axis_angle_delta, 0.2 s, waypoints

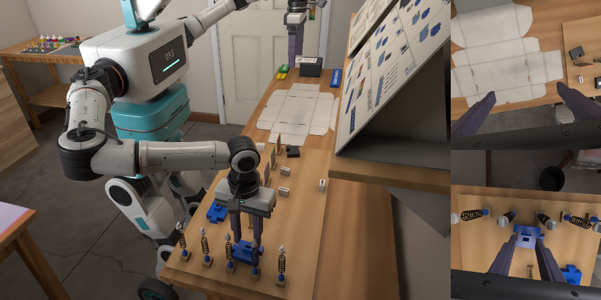R 501 -346 69, 0 0 -100, -100 4 0, 40. L 466 362 284, 0 0 -100, 0 -100 0, 128. Base. Camera 692 -838 700, -35 75 -56, 93 37 -8

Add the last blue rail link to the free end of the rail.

right position: 0.0 0.0 -0.6; rotation: -0.43 -0.89 -0.17 0.1
left position: 0.0 0.0 0.0
